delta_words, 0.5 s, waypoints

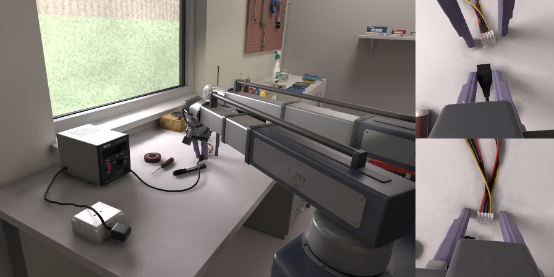R 24 480 1142, -2 97 -26, 100 0 -8, 44. L -6 468 1078, 13 91 39, 95 0 -33, 22. Camera 494, 1 35 94, 100 -3 0

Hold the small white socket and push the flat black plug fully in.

R right 0 tipaway 0 close 40 L right 0 close 22
